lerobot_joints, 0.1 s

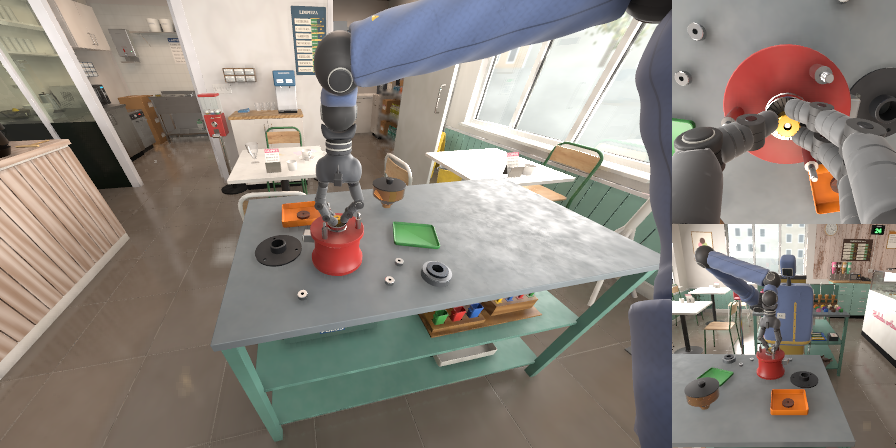R joints 133 27 -116 114 -70 32 96, 663 -85 999, 0 0 -100, 21 98 0, 8, tips 0 -16 176, 15 10 176, -15 19 178. Torso joints 501. Camera 143 -15 1335, 82 -10 -57, -12 -99 0
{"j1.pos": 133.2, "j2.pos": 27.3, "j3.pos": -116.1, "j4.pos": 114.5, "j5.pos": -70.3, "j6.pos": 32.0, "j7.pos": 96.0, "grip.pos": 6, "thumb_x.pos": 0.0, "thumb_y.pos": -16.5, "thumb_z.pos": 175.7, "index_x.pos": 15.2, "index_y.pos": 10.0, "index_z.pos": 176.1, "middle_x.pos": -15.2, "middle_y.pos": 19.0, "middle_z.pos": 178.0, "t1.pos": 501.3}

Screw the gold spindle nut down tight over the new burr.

{"j1.pos": 133.2, "j2.pos": 27.2, "j3.pos": -116.2, "j4.pos": 114.3, "j5.pos": -70.2, "j6.pos": 32.2, "j7.pos": 92.7, "grip.pos": 0, "thumb_x.pos": 0.0, "thumb_y.pos": -11.9, "thumb_z.pos": 173.6, "index_x.pos": 15.2, "index_y.pos": 8.7, "index_z.pos": 175.6, "middle_x.pos": -15.2, "middle_y.pos": 13.3, "middle_z.pos": 176.9, "t1.pos": 501.3}
